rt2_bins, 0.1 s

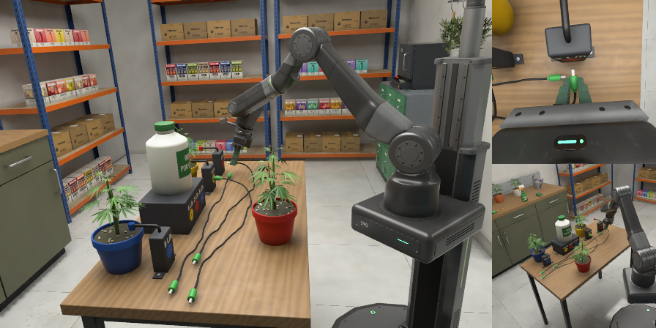R 257 -652 53, 25 -23 -94, -67 -74 0, 14. Base. Camera 985 547 513, -52 -79 -32, -82 56 -5

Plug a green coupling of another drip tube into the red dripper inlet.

0 128 128 129 128 128 128 254 128 128 128
